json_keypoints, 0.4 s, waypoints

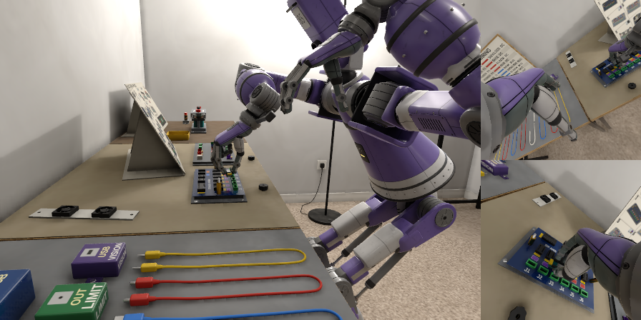R 497 116 58, 0 -1 -100, 100 -1 0, 14, tips 15 32 125, 23 60 126, 6 61 125, -10 42 56. L 348 367 259, 0 0 -100, -100 0 0, 96, tips 15 12 123, 21 -106 124, 4 -106 125, -13 -107 122. Base. Camera 565 965 317, -11 -96 -26, -99 12 1
{"right": {"points": [496.8, 116.5, 178.1, 479.8, 115.7, 58.1, 513.4, 115.4, 58.0], "thumb": [14.6, 31.9, 124.5], "index": [23.4, 59.8, 125.8], "middle": [5.7, 61.3, 125.1], "ring": [-9.9, 42.2, 56.0]}, "left": {"points": [348.4, 367.0, 379.3, 290.2, 367.4, 259.4, 406.2, 367.2, 259.2], "thumb": [15.1, 12.3, 123.0], "index": [21.1, -105.7, 124.2], "middle": [3.9, -106.4, 125.1], "ring": [-12.5, -106.9, 121.5]}, "base": [0.0, 0.0, 0.000]}

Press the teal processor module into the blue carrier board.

{"right": {"points": [555.2, 148.7, 177.3, 545.4, 148.2, 57.2, 565.7, 148.0, 57.3], "thumb": [16.1, 47.2, 119.6], "index": [22.0, 51.6, 122.8], "middle": [6.2, 55.4, 122.6], "ring": [-9.9, 42.2, 55.9]}, "left": {"points": [348.7, 367.0, 379.2, 290.5, 367.3, 259.3, 406.5, 367.1, 259.1], "thumb": [15.1, 12.0, 123.1], "middle": [4.0, -106.5, 125.0]}}
